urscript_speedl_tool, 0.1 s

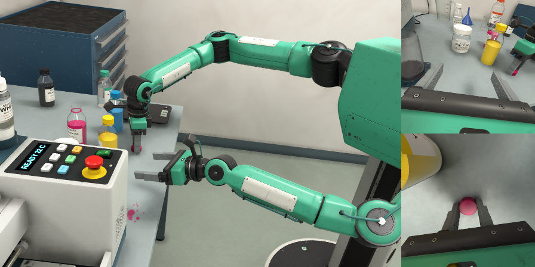R -145 634 1073, 1 100 1, -26 -1 97, 33. L -79 557 849, -91 25 33, 34 -1 94, 96. Camera 650, 5 46 89, 99 -11 0

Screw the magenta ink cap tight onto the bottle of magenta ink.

speedl(in_tool([0.007, 0.008, -0.099, 0.00, 0.00, 0.00]), a=5) # right
rq_move(255) # right
speedl(in_tool([0.000, 0.000, 0.000, 0.00, 0.00, 0.00]), a=5) # left
rq_move(33) # left
